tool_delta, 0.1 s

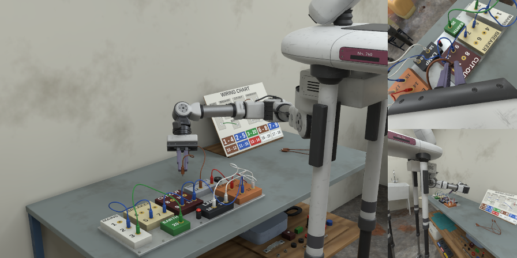R -52 634 1573, 1 73 -68, -100 -2 -4, 10. Base. Camera 772, -1 30 95, 100 2 0

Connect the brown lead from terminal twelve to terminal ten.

R472497533500501500490 B500500500
